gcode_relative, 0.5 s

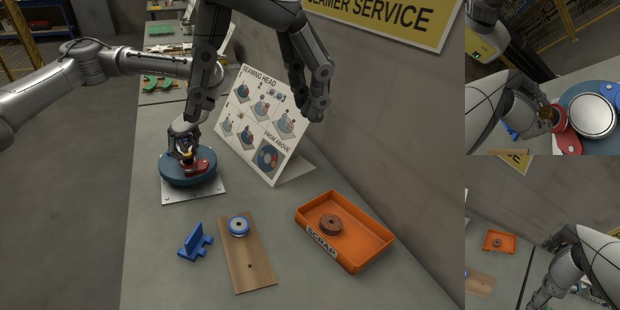R 603 115 1332, 0 0 -100, 100 0 0, 104, tips 9 -10 133, 25 112 135, 7 113 135, -11 113 131. L 474 491 1002, 1 -2 -100, 85 52 0, 22, tips 15 -30 134, 26 -69 135, 7 -68 135, -12 -47 61. Camera 566 -137 1457, 5 80 -60, 100 -8 -2

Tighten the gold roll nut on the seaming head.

T1 G91 G1 X0.0 Y0.1 Z0.0
T2 G91 G1 X-0.5 Y0.2 Z0.7 A0.0 B0.4 C-9.1 S7.1
T2 M100 (thumb) -0.1 -0.4 -0.8
T2 M100 (middle) 0.9 -1.0 0.1
